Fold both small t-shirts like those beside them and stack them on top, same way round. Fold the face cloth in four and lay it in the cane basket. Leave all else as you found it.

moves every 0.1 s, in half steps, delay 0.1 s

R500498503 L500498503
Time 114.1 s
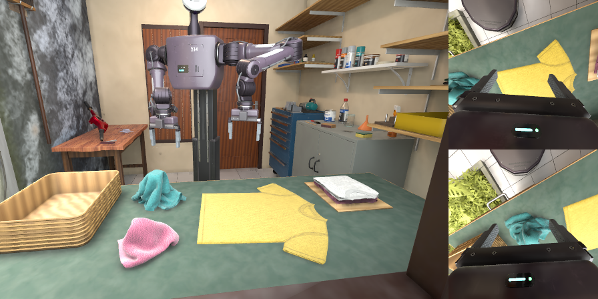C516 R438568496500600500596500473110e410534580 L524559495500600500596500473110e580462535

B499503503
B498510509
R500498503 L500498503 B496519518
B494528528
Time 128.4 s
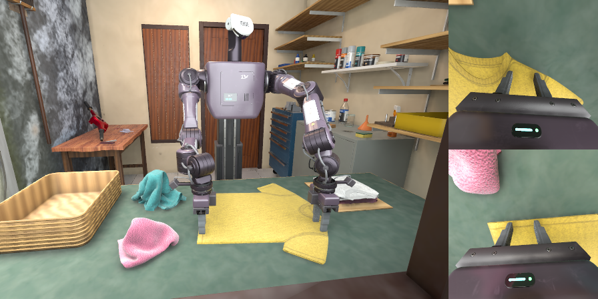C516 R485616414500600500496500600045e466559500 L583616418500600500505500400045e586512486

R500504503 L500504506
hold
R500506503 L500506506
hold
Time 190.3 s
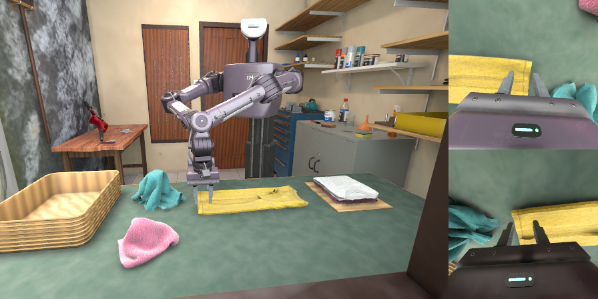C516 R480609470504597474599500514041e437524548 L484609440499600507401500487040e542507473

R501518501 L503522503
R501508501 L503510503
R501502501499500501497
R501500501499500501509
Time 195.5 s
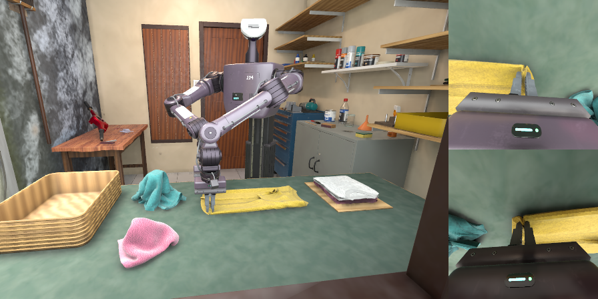C516 R485615469503596473599500513005e441528546 L489615441498600506401499487007e549509468

L508508503
R504506504
hold
hold
hold
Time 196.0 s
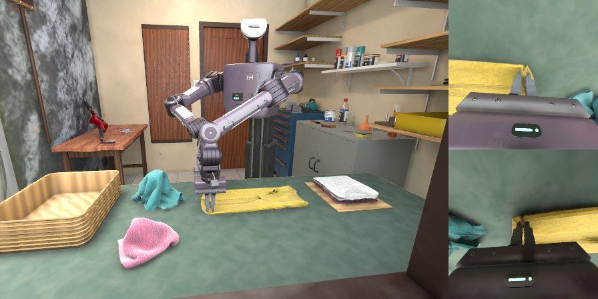C516 R486615469504596473599500513004e441528546 L490615441498600506401499487007e549509468

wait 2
R506504503 L508506503
R506498503501500501500 L510500505
R507490505 L511490503
R508478503500500503500 L510478502500500503500
R508466503501500504500 L510464502
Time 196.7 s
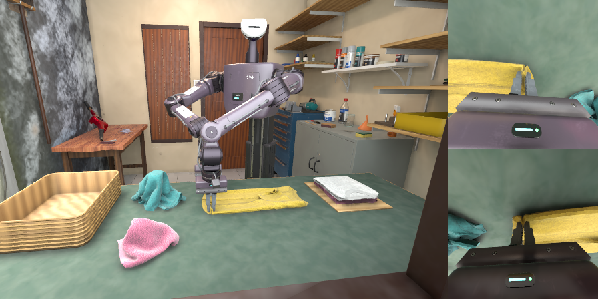C516 R487613470502596474599501513004e441527545 L491613441498600507401499487007e552507467

R513458502500500506500 L513454505500500506500
R515454505501500507500 L515452505
R517452504501500507500 L518452502500498506500
R520454504500500506500 L520452504500498506500
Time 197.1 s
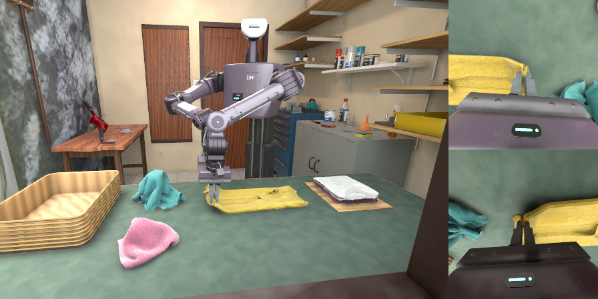C516 R490603470498597474599506513004e442523542 L494603441494600506401495486007e561500462

R522456504500500506500e511468476 L521454505500500506500
R524456505498502507500e511452471 L522456507500500506500
R525456507500502506500e516450470 L527456506500500506500
R528460507500500506500e518456473 L529458506498500504500
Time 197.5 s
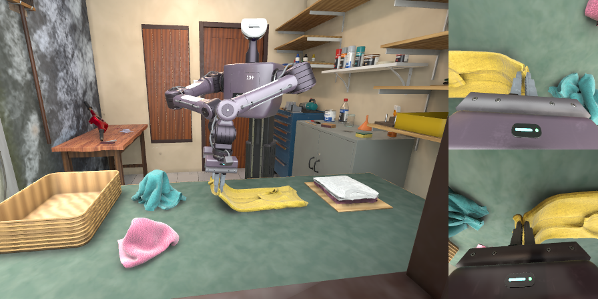C516 R496592471493596473599511512004e445515537 L500592442489599506402490486007e572494460

R527464506500500506500e518456475 L527464506500500503500
R524470505e522458477 L522470507500500503500
R518478505500500503500e513468485 L518478505500500503500
R511484506e512476489 L513484505500500503500
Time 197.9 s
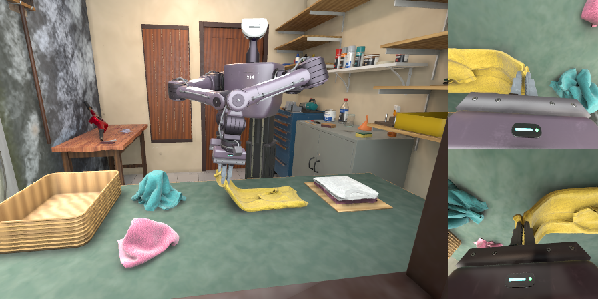C516 R500587471490596473598513512004e449506532 L504587443487599505402488486007e580491459

R504490504
hold
hold
R500500503 L500498503
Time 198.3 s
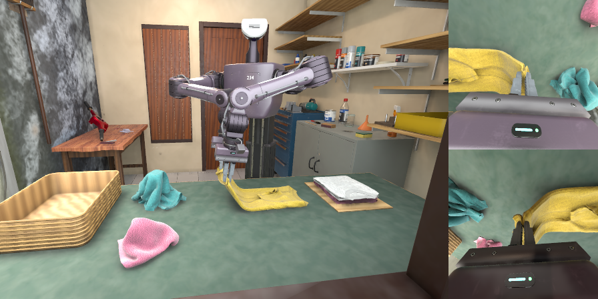C516 R501586471490596473598513512004e449504531 L505586443486599506402487486007e581490459

hold
hold
L500498503
L497498503
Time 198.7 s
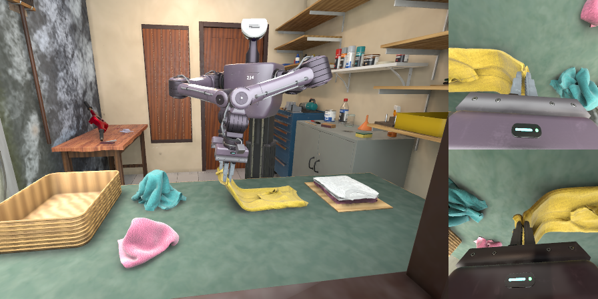C516 R501586471490596473598513512004e449504531 L505586443486599506402487486007e582490459

hold
hold
hold
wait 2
B496505500
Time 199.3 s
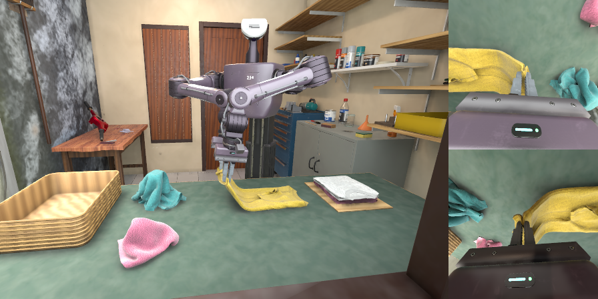C516 R501586471490596473598513512004e449504531 L505586443486599506402487486007e581490459

B488515500
B478526500
B471535500
B466542501
